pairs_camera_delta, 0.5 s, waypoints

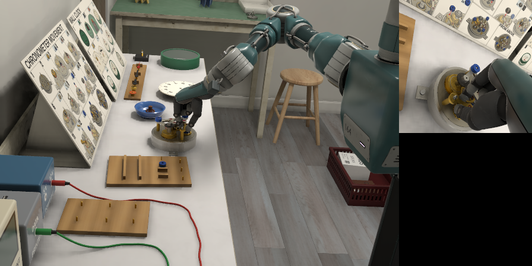R -39 -19 1346, -13 87 48, -93 -27 24, 0, tips 17 38 124, 17 56 125, 7 45 62, -10 43 56, -22 42 51. Camera 623, 8 -90 -43

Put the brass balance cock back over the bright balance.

position x=+0 y=+3 z=+1 rotation rx=-0.1 ry=+0.4 rz=+0.0 thumb thumb_x=+2 thumb_y=+14 thumb_z=-5 index index_x=+2 index_y=-14 index_z=-5 middle middle_x=+0 middle_y=+0 middle_z=+0 ring ring_x=+0 ring_y=-1 ring_z=+0 little little_x=+0 little_y=+0 little_z=+0
